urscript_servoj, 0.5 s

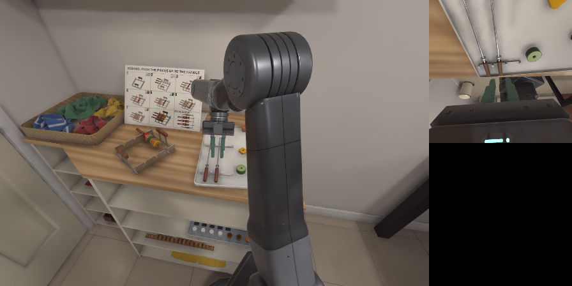R joints -60 35 73 12 99 -156, 287 365 215, -41 -29 -87, 57 -82 0, 22. Torso joints 380. Base. Head 40 39. Camera -103 57 673, 60 49 -63, 64 -77 0
servoj([-1.0513, 0.6104, 1.2723, 0.2173, 1.7338, -2.7144])
rq_move(205)
set_torso([0.380])
set_base([0.000, 0.000, 0.0000])
set_head([0.6906, 0.6812])

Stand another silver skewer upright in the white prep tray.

servoj([-1.0511, 0.6606, 1.3195, 0.2147, 1.6383, -2.7352])
set_base([0.000, 0.000, -0.0003])
set_head([0.6894, 0.6813])
